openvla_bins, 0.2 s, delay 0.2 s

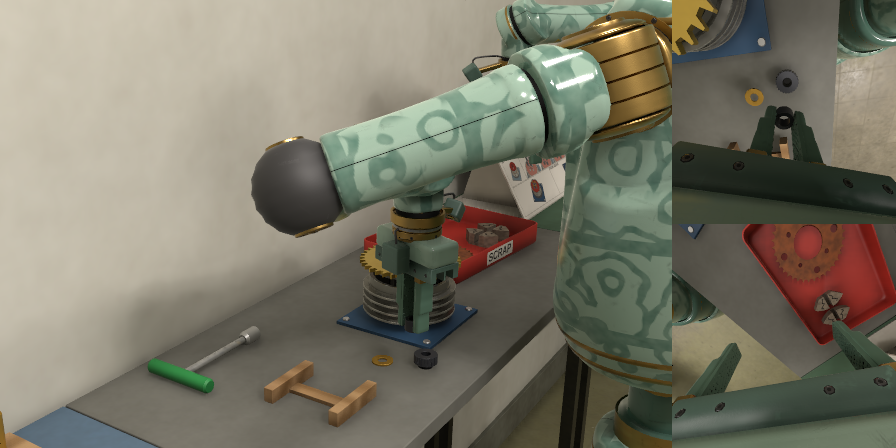R 304 -129 1486, -1 95 32, -44 -29 85, 110. L 102 126 1146, -1 95 32, 58 27 -77, 20. Base. Camera 1402, 0 -95 -32

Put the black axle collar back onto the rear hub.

128 128 128 128 128 128 255 130 90 153 128 128 128 37 128 128 128
